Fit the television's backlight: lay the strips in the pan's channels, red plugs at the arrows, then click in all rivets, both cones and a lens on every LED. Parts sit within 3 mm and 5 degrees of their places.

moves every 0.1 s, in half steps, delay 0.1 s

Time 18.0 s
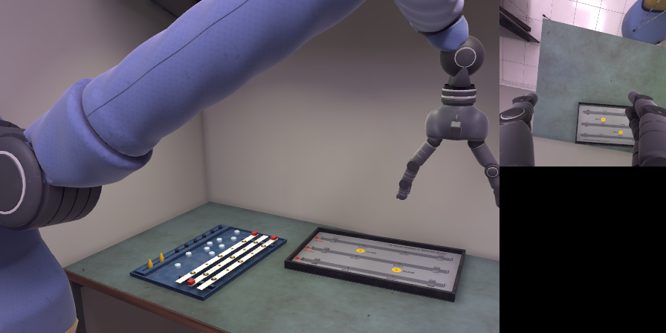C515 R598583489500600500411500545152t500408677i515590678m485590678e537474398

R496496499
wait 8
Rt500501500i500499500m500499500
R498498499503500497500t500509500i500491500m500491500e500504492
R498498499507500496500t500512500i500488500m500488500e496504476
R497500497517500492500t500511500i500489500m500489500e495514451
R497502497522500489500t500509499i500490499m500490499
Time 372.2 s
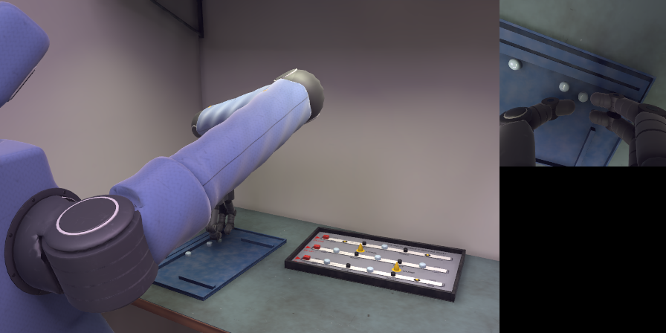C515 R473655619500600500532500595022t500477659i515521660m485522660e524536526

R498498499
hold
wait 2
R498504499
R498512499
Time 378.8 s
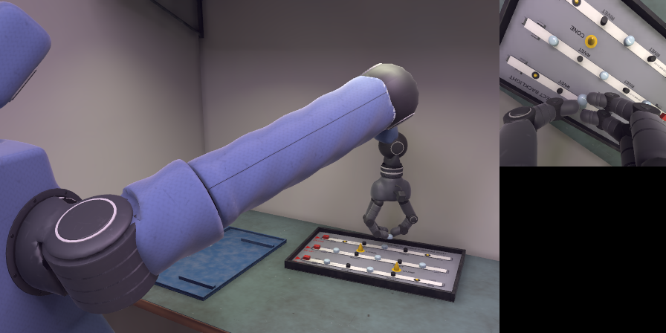C515 R598646587499600500400499494005t500483659i515515661m485507660e560532485

R594508474501474498500
R583516477501482498500e501548527
R561524484501490498500e503556528
R536530489
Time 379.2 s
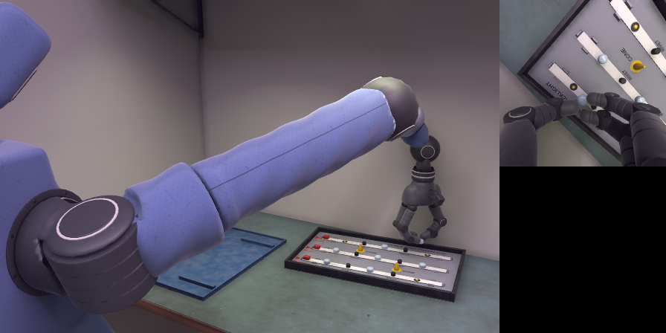C515 R616648582499600500403499477005t500483659i515515661m485507660e561538487

R514528495
R501518498
hold
hold
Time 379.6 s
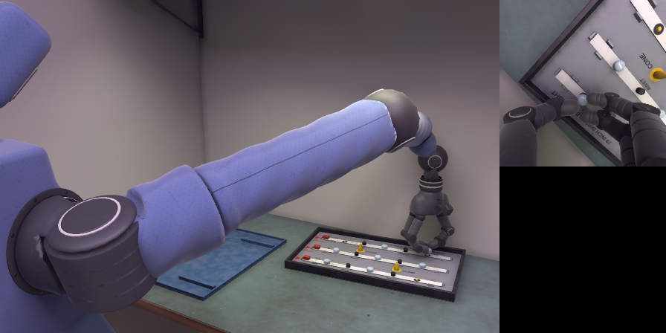C515 R622655581500600500403500475005t500483659i515515661m485507660e562544488

R495496496500498500500
hold
hold
hold
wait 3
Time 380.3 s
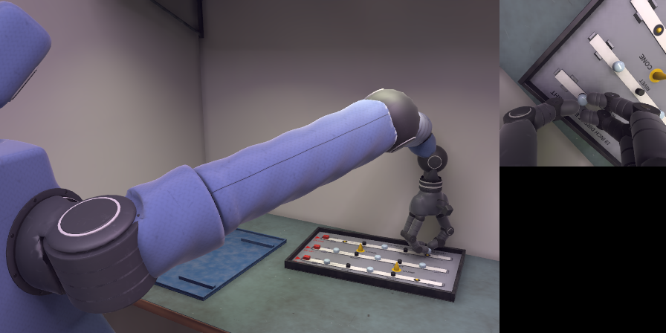C515 R621655581500600500403500475005t500483659i515515661m485507660e562543488

R496496499
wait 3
R496500499
R496504499
R496506499
R498504499
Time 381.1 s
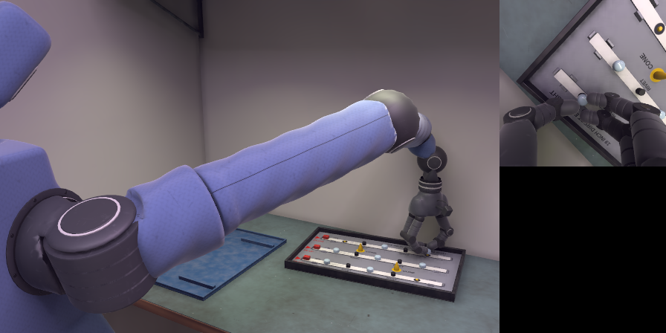C515 R621656581500600500403500475005t500483659i515515661m485507660e562544488

hold
R497498497
R497496497
hold
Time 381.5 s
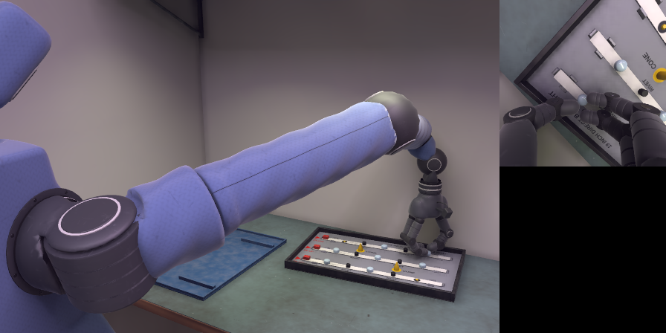C515 R621657581500600500403500475005t500483659i515515661m485507660e562545488

hold
Rt500501500
Ri500499500
Rt500499500i500501500m500501500
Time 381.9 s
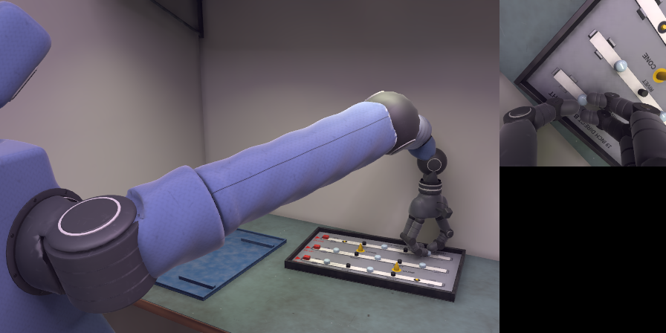C515 R621657581500600500403500475005t500483659i515515661m485507660e562545488

Rt500498500i500503500m500503500
Rt500496500i500504500m500504500
Rt500495500i500505500m500511500
Rt500498499i500502499
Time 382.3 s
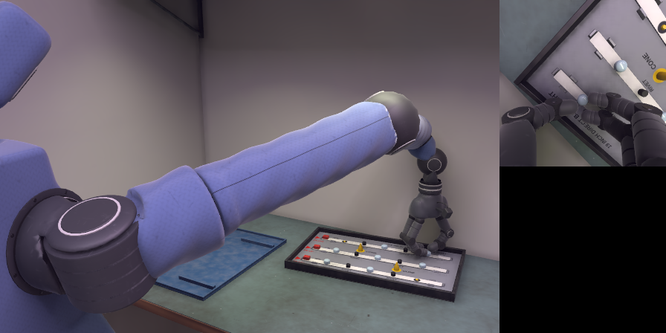C515 R621657581500600500403500475010t500481659i515518661m485509660e562545488

hold
hold
Rm500502500
R496494499
R496486499
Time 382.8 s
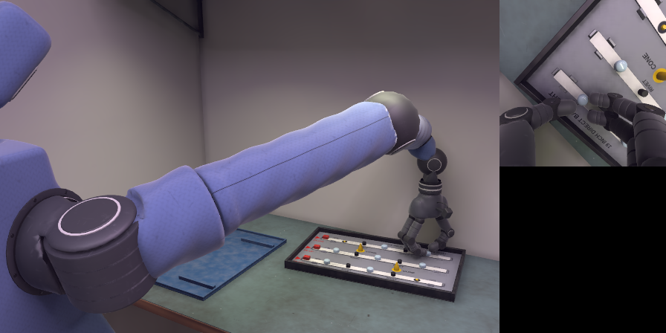C515 R621657581500600500403500475017t500479658i515519660m485518660e562545488

R493480496
R485482487
R481492480
R486510484
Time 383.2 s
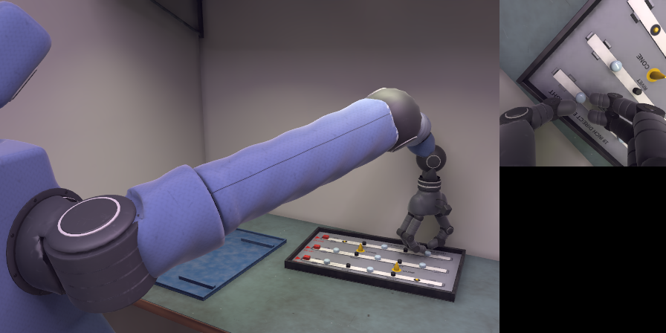C515 R620654580500600500403500475017t500479658i515519660m485519660e563542486

R494524492
R500528500
R500530500t500500502
R496528499t500498505
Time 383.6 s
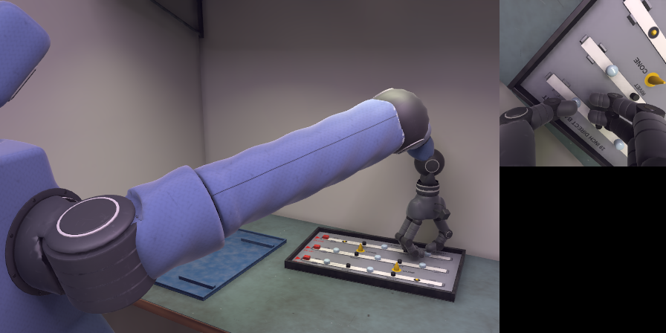C515 R619657578500600500403500475016t500480656i515519660m485519660e565543483

hold
Rt500496508
Rt500495509
R492520498t500491511i500503500m500503500
R492510498t500489512
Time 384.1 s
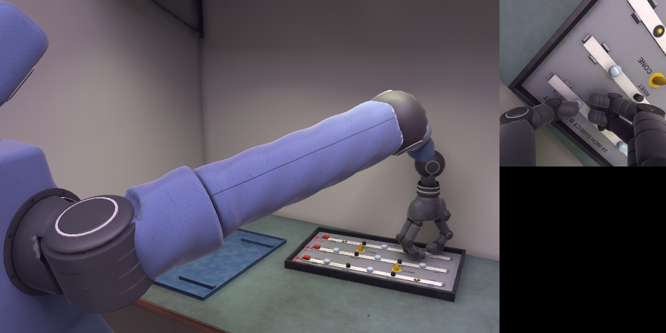C515 R620658578501600501403501475013t500483652i515519660m485519660e565544484

R492496498t500488512
R492476498t500487512
R490458499t500488509
R472452503499502502500t500491505
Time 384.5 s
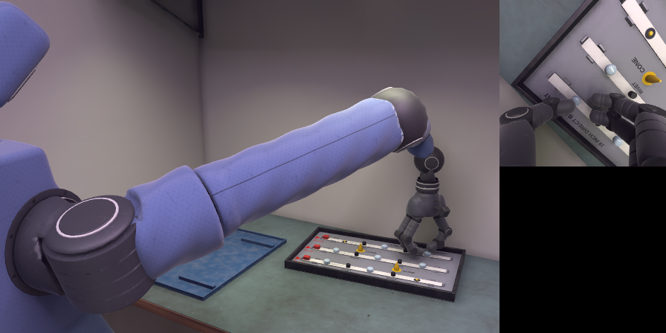C515 R619654578500600500403500475026t500474664i515522660m485522660e565543483

R446456508500506500500t500503496
R418470512498514499500t500507493e494482498
R402482518498522499500e496490501
R402492518500530500500e499500504
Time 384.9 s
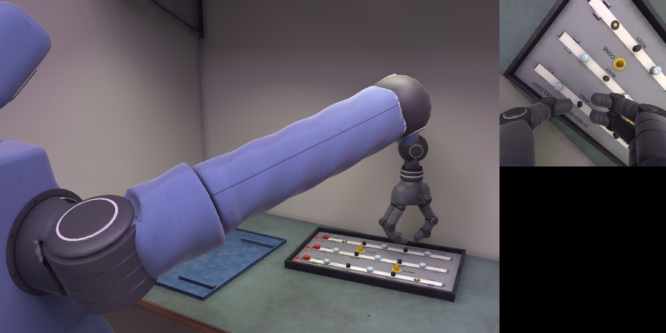C515 R605647581500600500402500482025t500474661i515522660m485522660e564536480

R410496517499536502500e498506506
R422498514499536502500
R426498513499536502500
R428498513499536502500
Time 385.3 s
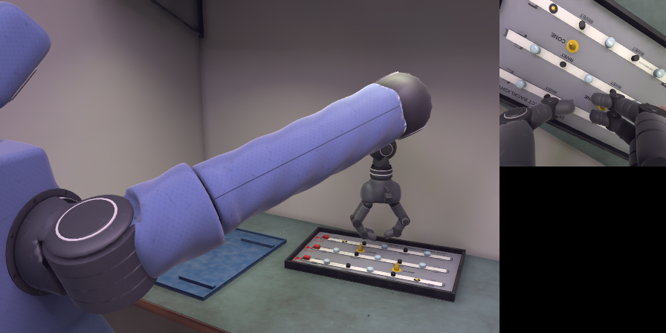C515 R587647585501600500400501509023t500476659i515522660m485522660e564535479

R430496514500536500500
R430496514500536500500e491502516
R430498512499536502500e484486519
R428496511500536500500e486492519
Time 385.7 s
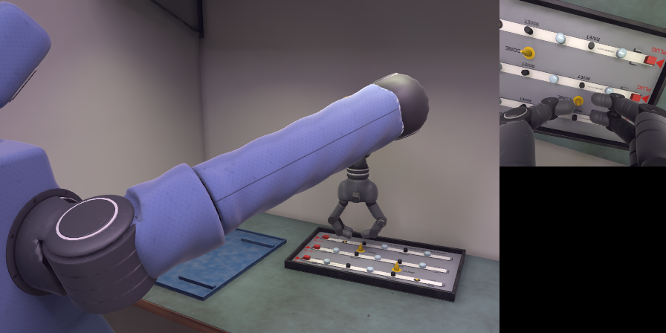C515 R572647589500600500407500536023t500476659i515522660m485522660e564536481

R428496513500536500500e491506518
R430498514502536501500e490506522
R432498514502536501500e481486524
R430496512499536502500e480490526
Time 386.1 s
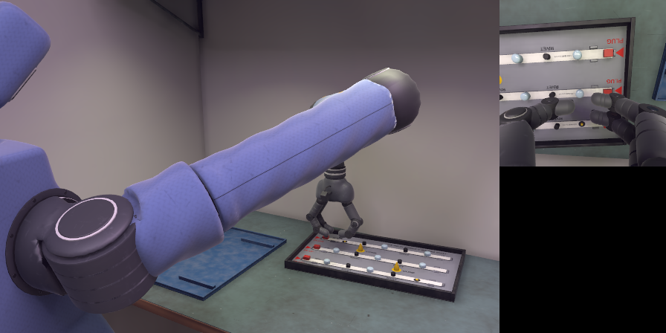C515 R556647592501600500420500560023t500476659i515522660m485522660e561534484

R428494513499536502500e487506525
R430498512500536500500e489514524
R432498514500536500500e480498528
R430498514500536500500e474484528
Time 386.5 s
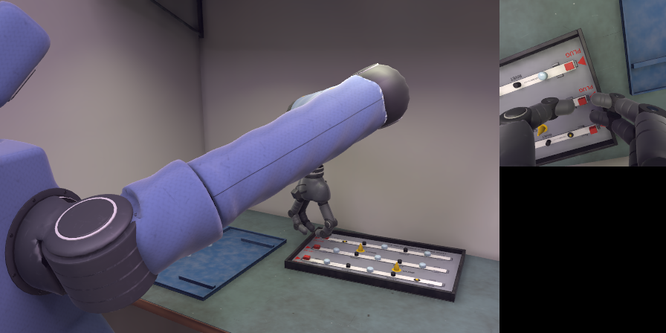C515 R541647595500600500440500580023t500476659i515522660m485522660e558532489

R428494513502536501500e477494529
R428496511500536500500e484510527
R432500512500536500500e483514531
R432498514500536500500e473492532
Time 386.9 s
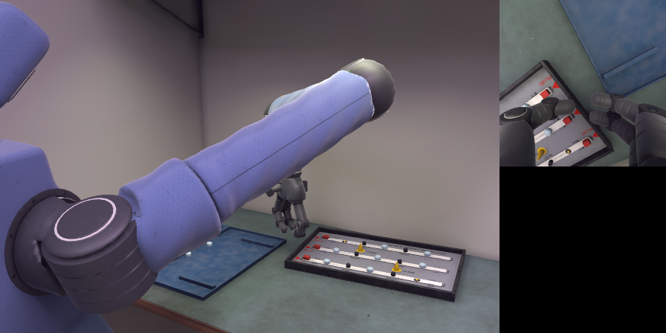C515 R526647598500600500465500594023t500476659i515522660m485522660e553530495

R428496513500536500500e469486531
R428494513500536500500e475500530
R430498514502536501500e481514530
R432500512502536501500e481516530
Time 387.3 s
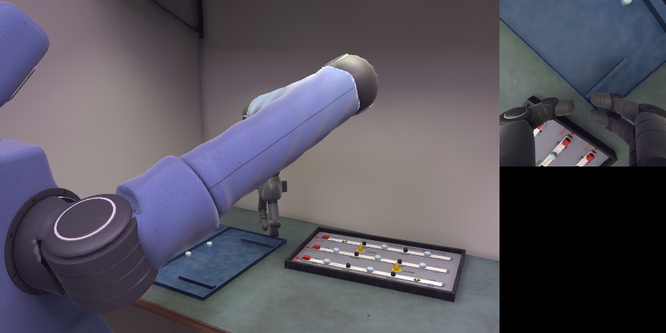C515 R511646602501600500492500600023t500476659i515522660m485522660e547528502

R430498512499536502500e471500531
R428496513499536502500e462488533
R425496515500536500500e463498535
R421496515501536498500e467510537
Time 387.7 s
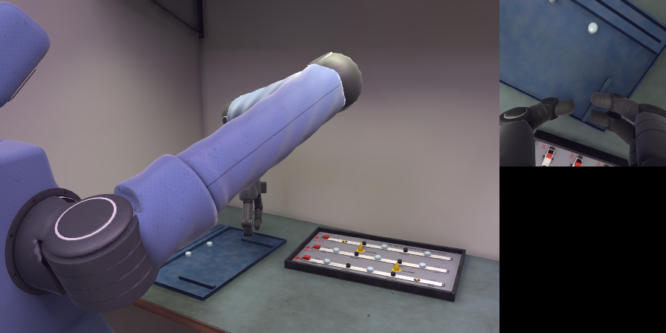C515 R496647605500600500520500598023t500476659i515522660m485522660e540527509

R414500518500534500500e464516542
R403504519500530500500e459520545
R402512518500524500500e454524547
R419522515502514501500e462526541
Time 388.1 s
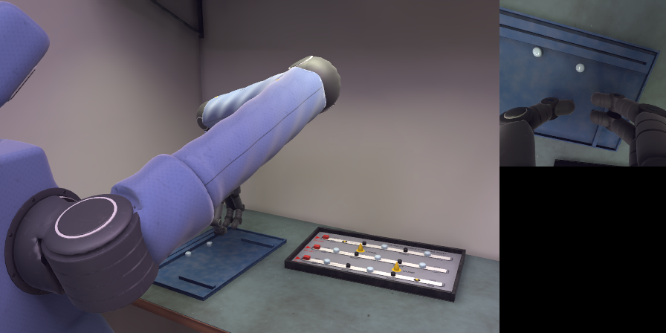C515 R476648609500600500543500590023t500476659i515522660m485522660e531529518

R445528510502506501500
R472530505
R492526500
R497512497500500500500
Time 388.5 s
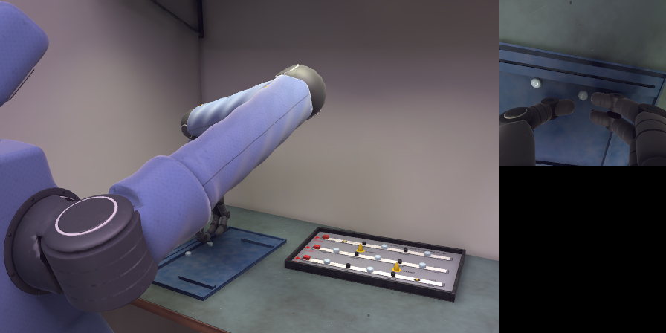C515 R466653612500600500548500588023t500476659i515522660m485522660e525534525

hold
hold
R498498499
hold
hold
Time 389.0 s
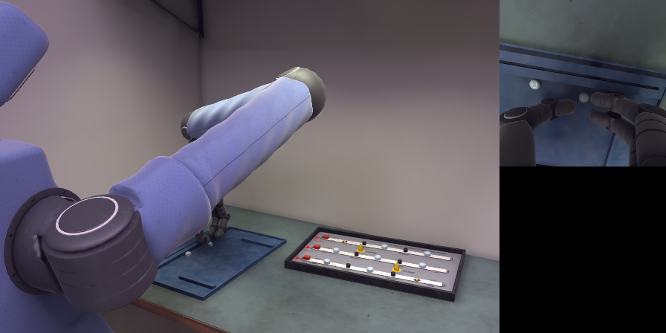C515 R466655611500600500548500588023t500476659i515522660m485522660e525535525

R498498499
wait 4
R498498499
hold
R498498499
hold
hold
R498504499
R500512500
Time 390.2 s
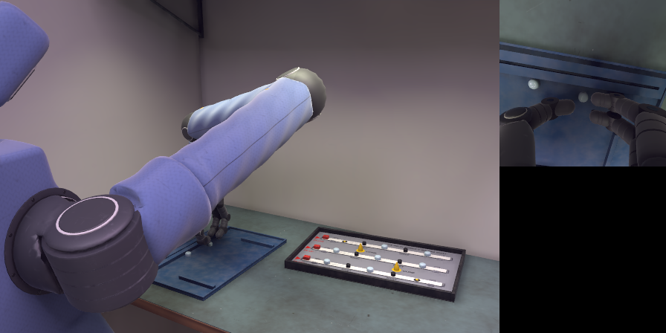C515 R466655612500600500548500588023t500476659i515522660m485522660e525536525

R500516500
R498514499
R498508499
hold
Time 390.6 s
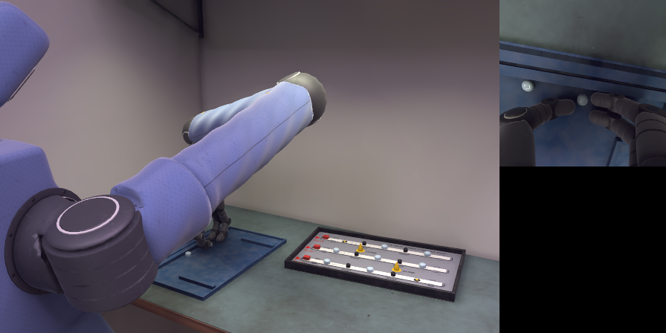C515 R467659612500600500547500588023t500476659i515522660m485522660e526538526

hold
R497496497
hold
hold
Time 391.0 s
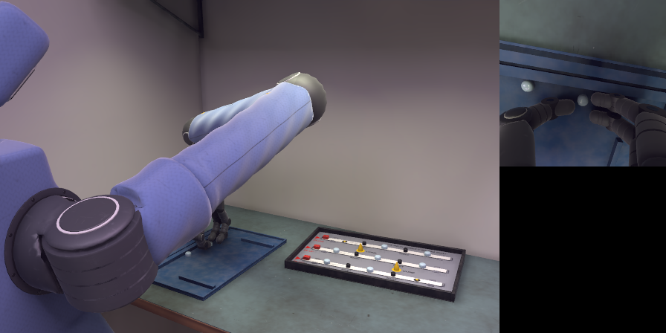C515 R467659612500600500548500588023t500476659i515522660m485522660e526538526

R498498499
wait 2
Rt500503499i500496500m500496500
Rt500504499i500495500m500495500
Rt500504500
Rt500503500i500495500m500495500
Rt500503500i500495500m500495500
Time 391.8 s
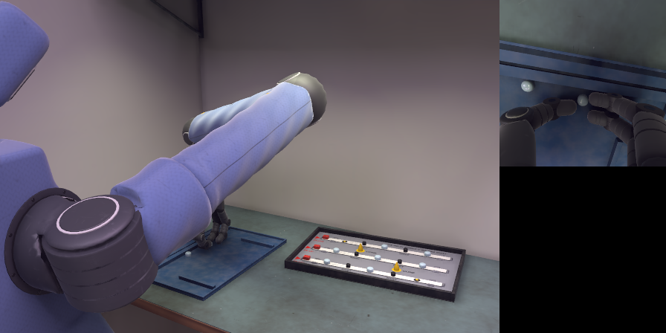C515 R467659612500600500548500588016t500480658i515518660m485518660e526538526

Rt500503500i500495500
Rt500504500i500495500m500495500
Rt500499500i500500499m500495500
Ri500500499m500495500
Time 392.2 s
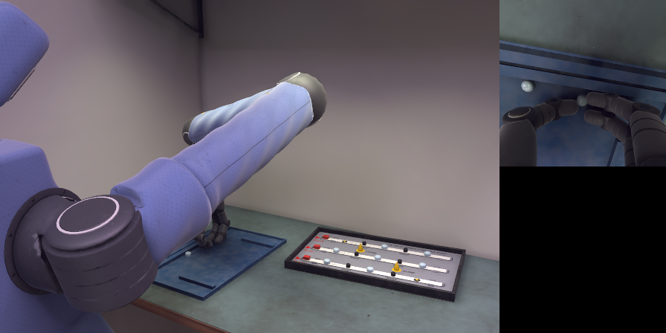C515 R467659612500600500548500588009t500482659i515514661m485513660e526538526

Ri500500499m500495500
Rt500503499i500498500m500500499
hold
Rt500504500i500497500m500499500
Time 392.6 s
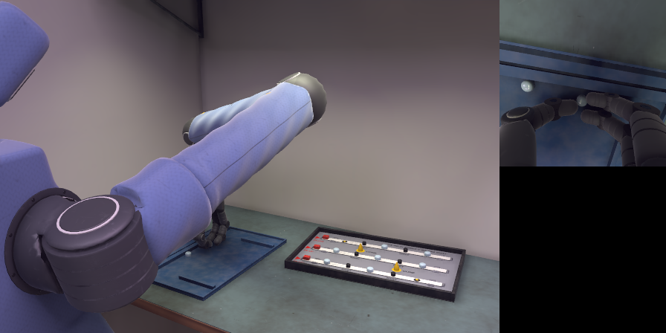C515 R467660612500600500548500588007t500481659i515514660m485508660e526538526

Rt500502499i500498499
hold
Ri500498498
R498496499
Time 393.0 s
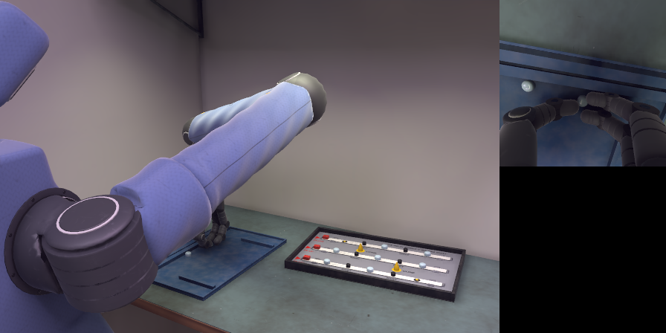C515 R467659612500600500548500588006t500483659i515514661m485507660e526538526

R498484499
R501468498e499484496
R513456491e509474484
R532450482e522472473
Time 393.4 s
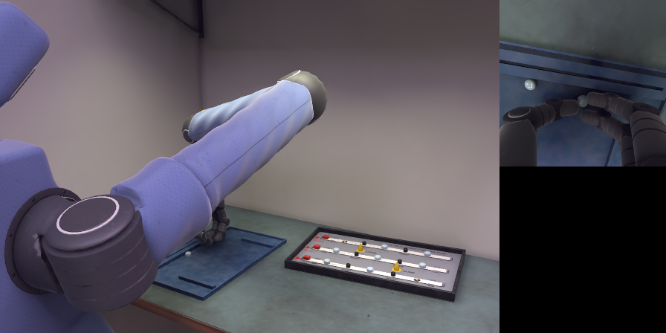C515 R467656612500600500548500588006t500483658i515515660m485507660e526536525

R559456468e543478458
R582466460500498500500e557482445
R594480453499496502500e563490438
R594486453498496499500e560496440
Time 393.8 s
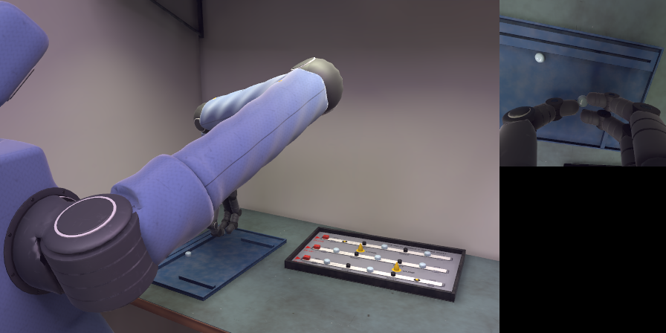C515 R479648605500600501547499588006t500483658i515515660m485507660e535530515

R594492453498496499500e558500439
R594498451498494499500e557500437
R594498451500494500500e553502438
R594496453500496500500e548502439
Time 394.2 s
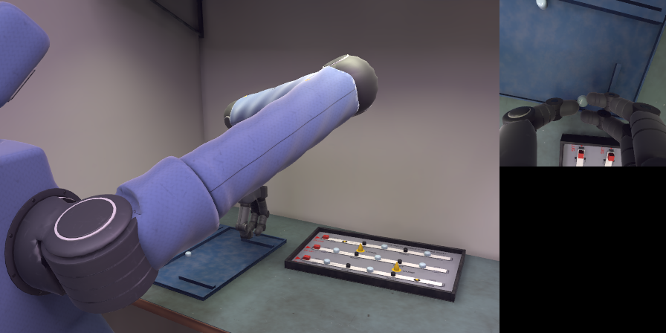C515 R501646595499600500543500590006t500483658i515515660m485507660e548528500

R596496452498496499500e547504436
R596498452499494498500e544506438
R596498452501494498500e543506435
R594496451500496500500e538506436
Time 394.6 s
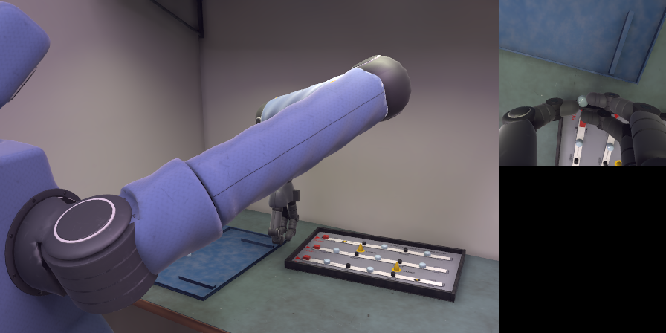C515 R523646584499600500540500592006t500483658i515515660m485507660e559528485

R594496451498496499500e535508439
R594498453499494498500e531506442
R596498454501494498500e529506442
R594496451500494500500
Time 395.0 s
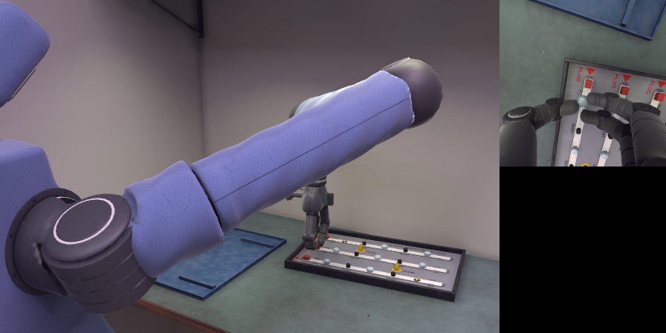C515 R544646573499600500536500593006t500483658i515515660m485507660e567529470

R594496451498496499500
R594498451499496498500e520508451
R594498453501494498500e517506453
R594494453501494498500e517508455
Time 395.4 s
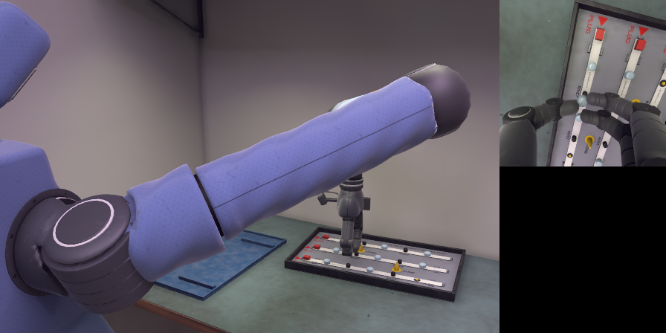C515 R566647562499600500532500595006t500483658i515515660m485507660e572531457

R594496453e516512459
R596498454501496498500e514514464
R594504453e513516468
R589510454498498499500e511518474
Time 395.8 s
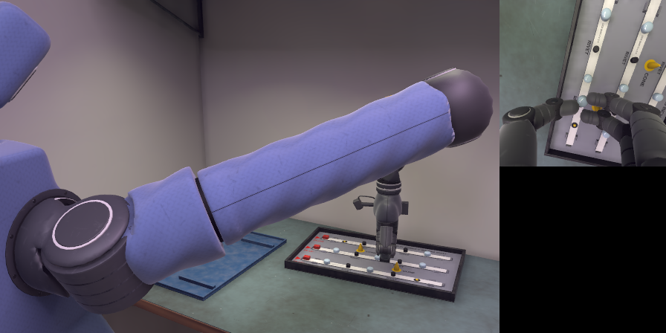C515 R588646552499600501529500596006t500483658i515515660m485507660e576532446

R570520463e510522486
R549530474e508522494
R524532488
R505524497
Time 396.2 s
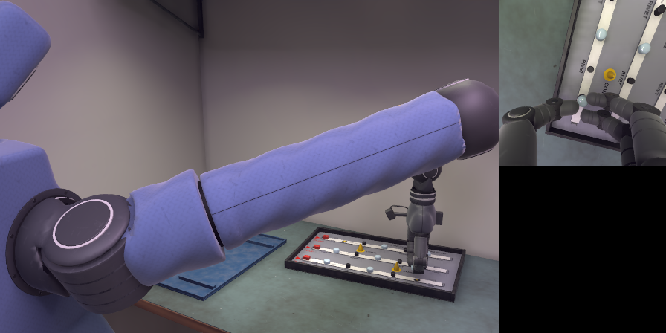C515 R603650544499600500528500596006t500483658i515515660m485507660e578536441

R496512499
hold
hold
hold
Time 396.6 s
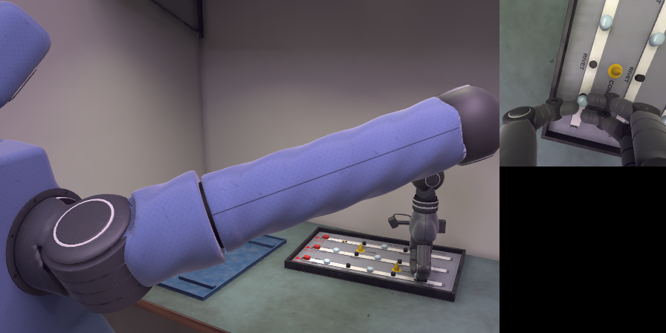C515 R605655543499600500528501596006t500483658i515515660m485507660e578538441

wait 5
R498494499
hold
hold
hold
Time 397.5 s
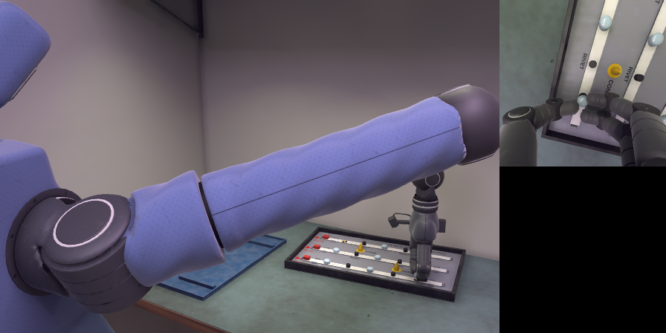C515 R605655543500600500528500596006t500483658i515515660m485507660e578538441

R496500499
R494504500
R494506500
R496504499
hold
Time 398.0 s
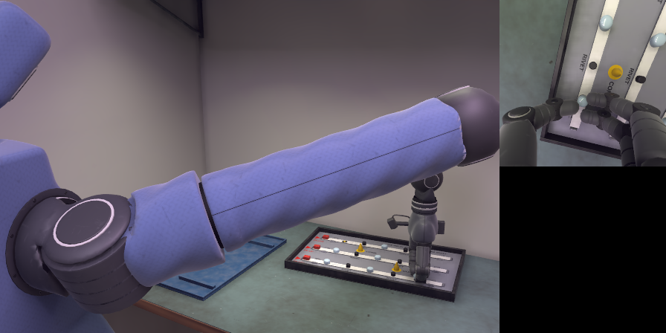C515 R604657544500600500528501596006t500483658i515515660m485507660e578538442

hold
hold
Rt500501500i500498499
R498498499t500499500i500499500
Rt500498500i500502500m500502500
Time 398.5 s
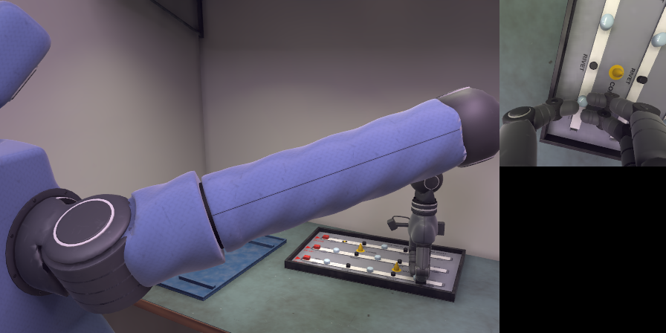C515 R604657543500600500528500596006t500483659i515515660m485507660e579538441

Rt500497500i500503500m500503500
Rt500496500i500505500m500506500
Rt500498500m500511500
R496496499i500502500
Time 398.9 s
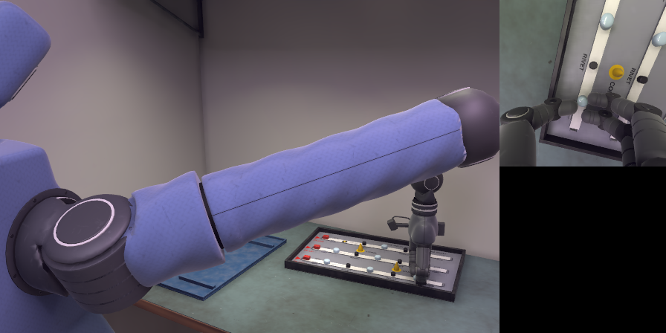C515 R604657544500600500528500596011t500480659i515517660m485510660e579539441

hold
hold
hold
R498492499
